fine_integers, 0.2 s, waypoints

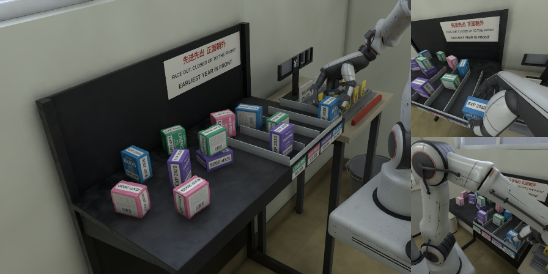R 416 -160 73, -20 58 -79, 98 15 -13, 61, tips 21 25 177, 34 108 178, 9 108 178, -14 57 93, -30 55 85. Base. Camera -262 942 651, 68 -55 -48, -66 -75 -8
41617,-16015,7275,-16882,-18895,-4259,6131,2084,2501,17683,3365,10761,17801,938,10762,17772,-1368,5718,9346,-3043,5515,8460,0,0,0

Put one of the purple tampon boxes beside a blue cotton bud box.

41637,-15723,9378,-16985,-19018,-4185,6083,2103,2576,17611,3361,10733,17735,933,10719,17768,-1376,5729,9275,-2988,5522,8402,3,2,0
